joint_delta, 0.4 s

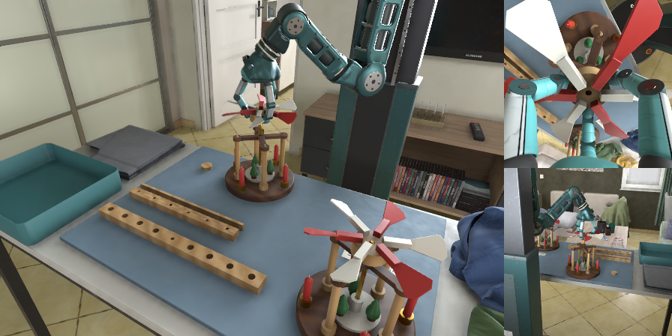R joints 43 -3 134 -14 -94 -163, 282 -225 233, 0 0 -100, -42 91 0, 51, tips 0 -33 152, 30 17 152, -29 17 152. Torso joints 806. Base. Camera 1016 179 566, -74 -43 -52, -51 86 1

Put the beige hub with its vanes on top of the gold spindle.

R502488490502527500486t500517494i479486491m521487492 B500500500
